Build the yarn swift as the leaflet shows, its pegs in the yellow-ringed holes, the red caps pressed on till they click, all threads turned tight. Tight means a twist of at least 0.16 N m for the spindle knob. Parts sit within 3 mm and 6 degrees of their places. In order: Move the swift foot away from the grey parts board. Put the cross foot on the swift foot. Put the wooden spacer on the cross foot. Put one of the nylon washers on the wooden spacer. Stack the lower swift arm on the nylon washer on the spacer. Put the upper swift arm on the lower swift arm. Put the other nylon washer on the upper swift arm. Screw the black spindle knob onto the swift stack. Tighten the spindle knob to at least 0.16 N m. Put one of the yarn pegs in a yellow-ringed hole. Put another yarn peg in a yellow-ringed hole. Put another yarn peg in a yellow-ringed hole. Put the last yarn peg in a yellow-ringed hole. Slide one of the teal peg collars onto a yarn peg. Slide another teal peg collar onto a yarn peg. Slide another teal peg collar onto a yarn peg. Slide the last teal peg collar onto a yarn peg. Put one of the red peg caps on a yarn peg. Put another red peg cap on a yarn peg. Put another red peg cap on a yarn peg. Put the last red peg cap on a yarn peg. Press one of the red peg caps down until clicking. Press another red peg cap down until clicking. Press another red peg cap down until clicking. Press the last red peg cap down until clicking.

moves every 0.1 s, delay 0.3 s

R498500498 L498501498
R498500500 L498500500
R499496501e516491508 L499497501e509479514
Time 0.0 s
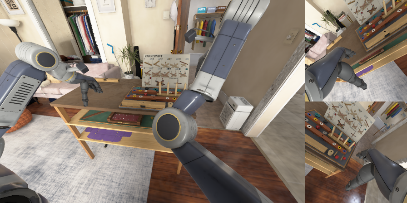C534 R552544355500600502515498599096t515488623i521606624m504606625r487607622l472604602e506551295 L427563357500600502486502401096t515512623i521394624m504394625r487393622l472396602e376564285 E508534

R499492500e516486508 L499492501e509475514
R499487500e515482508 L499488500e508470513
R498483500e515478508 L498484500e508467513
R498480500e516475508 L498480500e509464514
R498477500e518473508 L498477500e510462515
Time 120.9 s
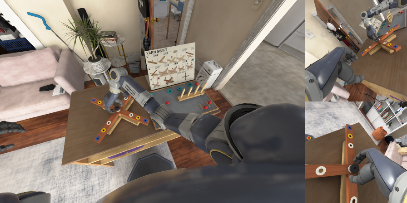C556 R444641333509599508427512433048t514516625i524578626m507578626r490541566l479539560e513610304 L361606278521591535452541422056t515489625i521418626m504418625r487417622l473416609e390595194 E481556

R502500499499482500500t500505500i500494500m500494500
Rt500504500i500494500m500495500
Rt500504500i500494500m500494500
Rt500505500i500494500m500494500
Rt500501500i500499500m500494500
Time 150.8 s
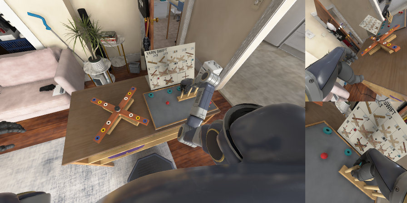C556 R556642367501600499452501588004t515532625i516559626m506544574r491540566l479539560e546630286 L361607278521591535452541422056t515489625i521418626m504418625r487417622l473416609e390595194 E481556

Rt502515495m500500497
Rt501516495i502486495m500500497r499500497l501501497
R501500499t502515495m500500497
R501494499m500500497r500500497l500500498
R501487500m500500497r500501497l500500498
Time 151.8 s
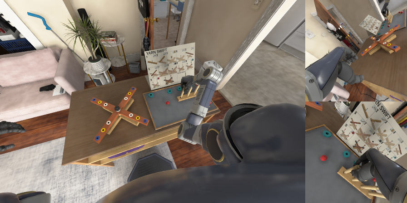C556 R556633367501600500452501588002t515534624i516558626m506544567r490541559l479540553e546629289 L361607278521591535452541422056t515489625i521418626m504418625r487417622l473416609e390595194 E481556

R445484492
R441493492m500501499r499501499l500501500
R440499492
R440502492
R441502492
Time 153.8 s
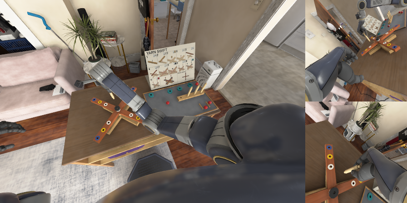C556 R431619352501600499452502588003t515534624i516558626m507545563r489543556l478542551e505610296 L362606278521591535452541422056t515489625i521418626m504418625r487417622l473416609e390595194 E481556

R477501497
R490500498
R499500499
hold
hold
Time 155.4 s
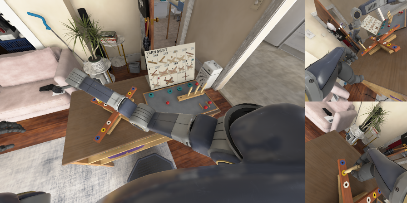C556 R410624349498600500452499588003t515534624i516558626m507545563r489543556l478542551e493598295 L362606278521591535452541422056t515489625i521418626m504418625r487417622l473416609e391595194 E481556

hold
hold
hold
hold
R502500500
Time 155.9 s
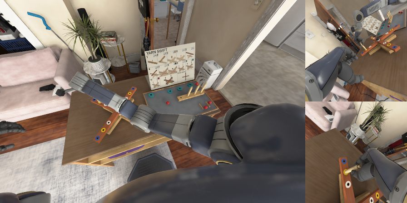C556 R410628349499600500452499588003t515534624i516558626m507545563r489543556l478542551e493599294 L362606278521591535452541422056t515489625i521418626m504418625r487417622l473416609e391595194 E481556

hold
R502500499
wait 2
Rt502511497i502489496
Rt501504499i501496499
Rt500499500i500501500
Rt500498500i500502500
Rt500497500i499503500
Rt500496500i499504500
Rt500493500i499508500m500498503r500500503l501498503
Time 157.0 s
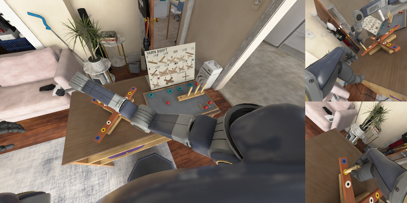C556 R410628349499600500452499588004t515533624i516559626m507545563r489543556l478542551e493599294 L362606278521591535452541422056t515489625i521418626m504418625r487417622l473416609e391595194 E481556

Rt500496500m500499504r500499504l500499503
Rm500499507r501498507l500499504
Rt500499500m500500506r500499504
Rr500501503
Rm500500502r500500502l500500502
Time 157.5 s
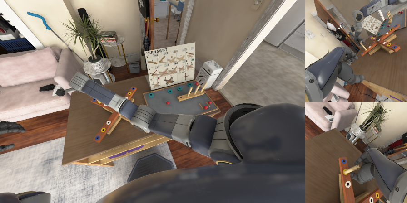C556 R410628349499600500452499588014t515526624i515567626m507544566r490542559l478541553e493599294 L362606278521591535452541422056t515489625i521418626m504418625r487417622l473416609e391595194 E481556

Rm499500502r500500502
Rm499500502
R502499499m500500502r500499501l501500501
R502490499r500499501
R502479500
R504463500r500500501l500499501
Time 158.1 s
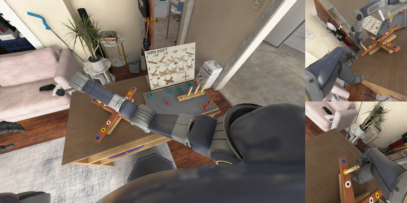C556 R410628349499600500452499588016t515525624i515569626m506543573r490541565l478540557e493599294 L362606278521591535452541422056t515489625i521418626m504418625r487417622l473416609e391595194 E481556

R510453500
R525454503
R542464506l501500501
R555481508
R562496508
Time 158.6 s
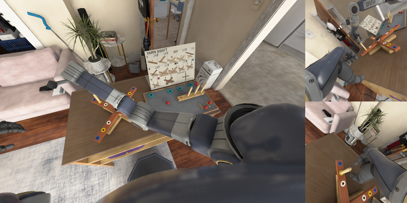C556 R412613349498600500452499588016t515525624i515569626m507543574r490540566l478540559e492595296 L362606278521591535452541422056t515489625i521418626m504418625r487417622l473416609e391595194 E481556

R564505508
R563509508
R563511508499500499500
R563511509
R563511509
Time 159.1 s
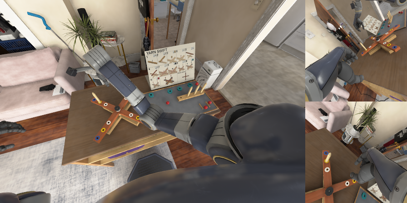C556 R440603353498600501453498588016t515525624i515569626m507543574r490540566l479540560e503606299 L362606278521591535452541422056t515489625i521418626m504418625r487417622l473416609e390595194 E481556

R564512509
R564511508
R563510508
R562510508500500499500
R562511509
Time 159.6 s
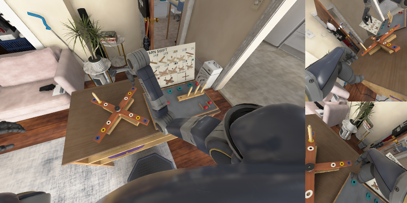C556 R474608358498600500453499588016t515525624i515569626m507543574r490540566l479540560e520618298 L361606278521591535452541422056t515489625i521418626m504418625r487417622l473416609e390595194 E481556

R562511509499500499500
R562510508
R562510508
R562510509
R562510509e514496510
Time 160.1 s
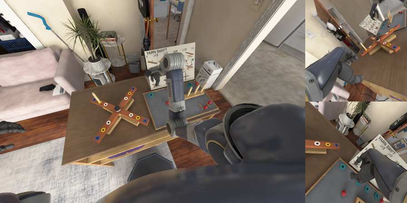C556 R508614363499600500452500588016t515525624i515569626m507543574r490540566l479540560e533624295 L361606278521591535452541422056t515489625i521418626m504418625r487417622l473416609e390595194 E481556

R563510508e514495512
R562511508
R561511508500500499500
R558512508
R551514506
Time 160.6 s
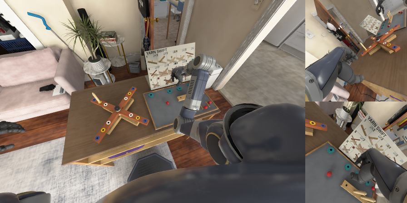C556 R541619368499600499452500588016t515525624i515569626m507543574r490540566l479540560e542625297 L361606278521591535452541422056t515489625i521418626m504418625r487417622l473416609e390595194 E481556

R533516504
R516516502
R505510500
R501504499
hold
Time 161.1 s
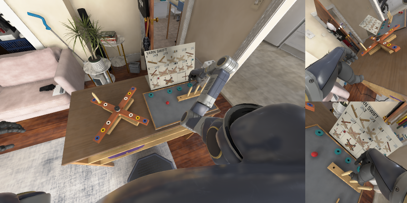C556 R569625372500600499452500588016t515525624i515569626m507543574r490540566l479540560e551622301 L361606278521591535452541422056t515489625i521418626m504418625r487417622l473416609e390595194 E481556

hold
hold
hold
hold
R500502499
hold
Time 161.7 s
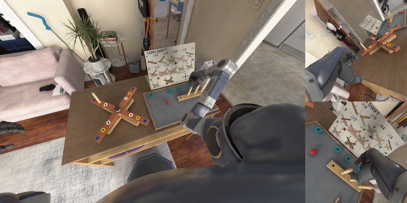C556 R570628372500600499452501588016t515525624i515569626m507543574r490540566l479540560e551623300 L361606278521591535452541422056t515489625i521418626m504418625r487417622l473416609e390595194 E481556

hold
hold
R502509500
R503518500
R503524500
R502526499t500504500i500493499
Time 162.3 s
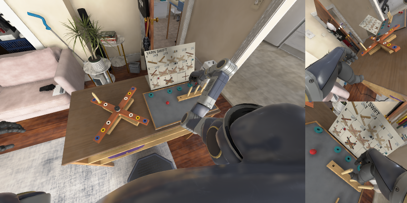C556 R570628372500600500452500588016t515525624i515569626m507543574r490540566l479540560e551623300 L361606278521591535452541422056t515489625i521418626m504418625r487417622l473416609e390595194 E481556

R501522499t500505500
R500516499i500493500
R500508500t500504500i500495500
R501503500t500504500i500495500
Rt500504500i501494500
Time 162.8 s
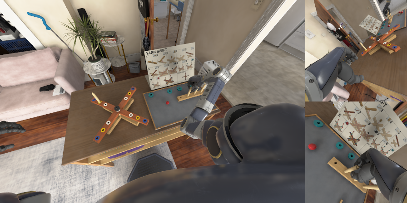C556 R570640372500600499452501588009t515529624i515563625m507543574r490540566l479540560e550626295 L361606278521591535452541422056t515489625i521418626m504418625r487417622l473416609e390595194 E481556

R501501499t501500500i500497500
Rt501505499i501494498m500500499r500500499l500500499
Rt501511496i502490495m500500497r500500497l500500497
Rt501516495i502487495
Rm500500497r500500497l501500497
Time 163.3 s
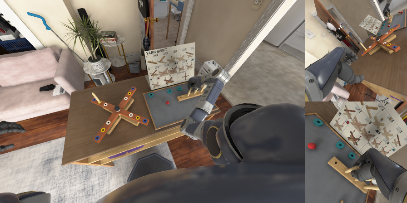C556 R570641372500600499452501588005t515531625i516558626m507543574r490540566l479540560e550626294 L361606278521591535452541422056t515489625i521418626m504418625r487417622l473416609e390595194 E481556

R501500500m500500497r500500497
R501494500i502486495m500500497r500500497l501501498
R501487499m500500497r500500497l500500498
R499477498
R495468496m500500497r500501497l500500498
